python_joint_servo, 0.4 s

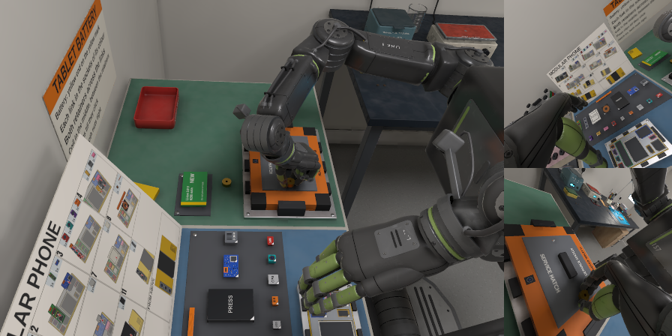R joints 99 8 -103 72 122 -113 -146, 424 -58 43, -1 1 -100, -86 -52 0, 14, tips 16 30 125, 24 60 126, 6 59 125, -10 43 56, -22 42 51. L joints 113 70 -72 118 88 -97 47, 409 297 247, 0 0 -100, -100 0 0, 96, tips 15 12 123, 21 -106 124, 4 -106 125, -13 -107 122, -28 -104 102. Torso joints 334. Base. Camera 577 535 710, -7 -68 -73, -100 3 7
right.servo_j([1.725, 0.139, -1.790, 1.263, 2.135, -1.974, -2.548])
right.gripper.move(0.014)
right.move_thumb(0.016, 0.030, 0.125)
right.move_index(0.024, 0.060, 0.126)
right.move_middle(0.006, 0.059, 0.125)
right.move_ring(-0.010, 0.043, 0.056)
right.move_little(-0.022, 0.042, 0.051)
left.servo_j([1.976, 1.220, -1.249, 2.060, 1.543, -1.691, 0.826])
left.gripper.move(0.096)
left.move_thumb(0.015, 0.012, 0.123)
left.move_index(0.021, -0.106, 0.124)
left.move_middle(0.004, -0.106, 0.125)
left.move_ring(-0.013, -0.107, 0.122)
left.move_little(-0.028, -0.104, 0.102)
torso.move(0.334)
base.move(0.000, 0.000, 0.000)

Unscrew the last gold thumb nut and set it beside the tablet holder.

right.servo_j([1.716, 0.239, -1.785, 1.255, 2.296, -1.813, -2.152])
right.gripper.move(0.029)
right.move_thumb(0.015, 0.024, 0.124)
right.move_index(0.024, 0.069, 0.125)
right.move_middle(0.006, 0.067, 0.125)
right.move_ring(-0.010, 0.040, 0.060)
right.move_little(-0.022, 0.039, 0.055)
left.servo_j([1.979, 1.215, -1.248, 2.055, 1.544, -1.695, 0.826])
torso.move(0.333)
